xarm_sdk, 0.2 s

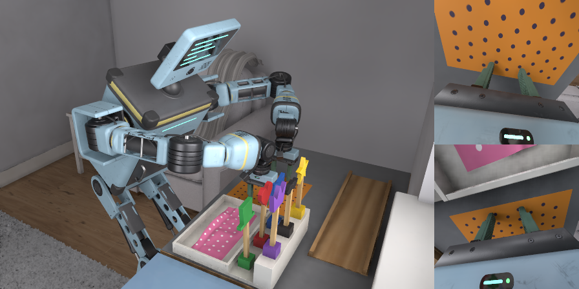R 473 89 15, 0 1 -100, -99 -16 0, 52. L 441 294 16, 0 1 -100, -99 -15 0, 52. Base. Camera 1097 -895 774, -58 70 -42, 77 64 1
right.set_servo_cartesian([473.4, 89.5, 14.8, 179.9, 0.6, -80.8])
right.set_gripper_position(401)
left.set_servo_cartesian([441.3, 293.7, 16.3, 180.0, 0.9, -81.4])
left.set_gripper_position(401)
base.move(0.0, 0.0, 0.0)

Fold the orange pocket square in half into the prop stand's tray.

right.set_servo_cartesian([473.4, 89.5, 7.8, 180.0, 0.6, -80.8])
left.set_servo_cartesian([441.3, 293.7, 9.3, 180.1, 0.8, -81.4])
base.move(0.0, 0.1, 0.0)
